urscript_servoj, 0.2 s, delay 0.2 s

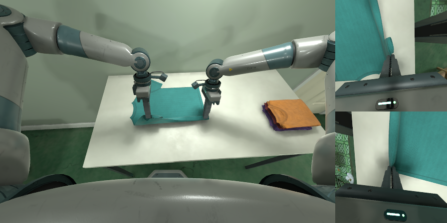R joints 95 37 -121 109 -78 70 -28, 472 -208 45, -32 -2 -95, 95 5 -32, 4. L joints 98 28 -113 115 108 -71 -8, 436 94 114, -33 -2 -94, -94 -5 33, 4. Torso joints 723. Base. Head 0 57. Camera 126 0 634, 54 0 -84, 0 -100 0
servoj([1.6532, 0.6476, -2.1061, 1.9030, -1.3556, 1.2287, -0.4921]) # right
rq_move(247) # right
servoj([1.7038, 0.4835, -1.9662, 2.0032, 1.8905, -1.2441, -0.1356]) # left
rq_move(248) # left
set_torso([0.723])
set_base([0.000, 0.000, 0.0000])
set_head([0.0000, 1.0007])

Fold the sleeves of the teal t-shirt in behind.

servoj([1.6168, 0.5971, -2.0830, 1.7399, -1.2236, 1.3222, -0.6292]) # right
rq_move(255) # right
servoj([1.6580, 0.4431, -1.9409, 1.7335, 2.0334, -1.3724, -0.3659]) # left
rq_move(255) # left
set_torso([0.724])
